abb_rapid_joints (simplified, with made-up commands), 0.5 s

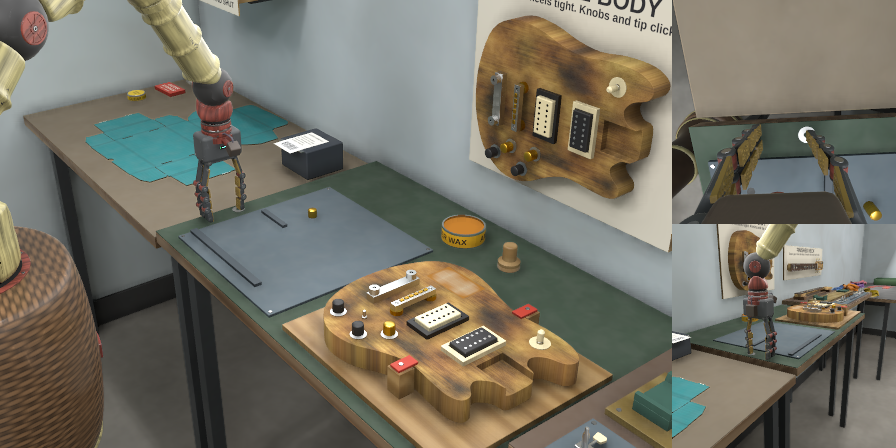R joints -36 49 14 83 0 35 -62, 565 390 841, -1 0 -100, 99 14 -1, 71. Torso joints 290. Base. Camera 60 -1233 1695, 38 79 -47, 90 -44 -2
MoveAbsJ [-36.0,48.6,13.6,82.7,0.2,35.0,-62.5], v10, fine, tool0;
g_MoveTo 70.6;
Set_torso [290.4];
Set_base [0.0,0.0,0.0];

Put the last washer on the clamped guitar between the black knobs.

MoveAbsJ [-36.9,46.6,15.0,85.8,0.7,33.4,-62.1], v60, fine, tool0;
g_MoveTo 70.0;
Set_base [0.2,0.0,0.0];
